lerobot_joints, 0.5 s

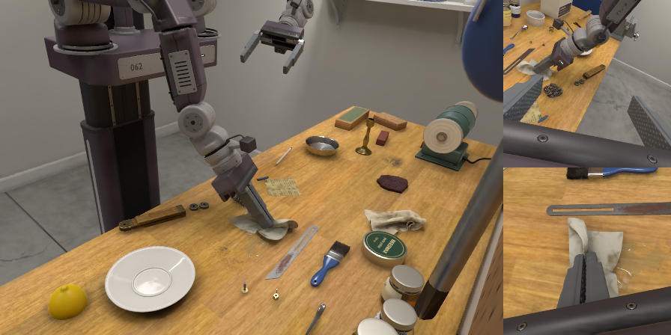R joints -1 73 89 147 23 15, 604 -125 918, 58 22 -78, 35 -94 0, 2. L joints 32 35 124 64 72 26, 382 125 1180, 21 -87 -44, -96 -27 8, 110. Torso joints 835. Camera 949 -641 1395, -53 69 -49, 77 63 6
{"right_j1.pos": -0.6, "right_j2.pos": 73.2, "right_j3.pos": 89.2, "right_j4.pos": 146.6, "right_j5.pos": 22.6, "right_j6.pos": 15.4, "right_grip.pos": 2, "left_j1.pos": 31.8, "left_j2.pos": 34.8, "left_j3.pos": 124.2, "left_j4.pos": 63.9, "left_j5.pos": 72.1, "left_j6.pos": 26.2, "left_grip.pos": 100, "t1.pos": 835.2}

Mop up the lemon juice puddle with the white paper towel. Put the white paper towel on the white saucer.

{"right_j1.pos": 5.1, "right_j2.pos": 72.8, "right_j3.pos": 91.2, "right_j4.pos": 139.8, "right_j5.pos": 24.6, "right_j6.pos": 16.8, "right_grip.pos": 5, "left_j1.pos": 31.7, "left_j2.pos": 34.8, "left_j3.pos": 124.1, "left_j4.pos": 64.0, "left_j5.pos": 72.1, "left_j6.pos": 26.3, "left_grip.pos": 100, "t1.pos": 835.1}
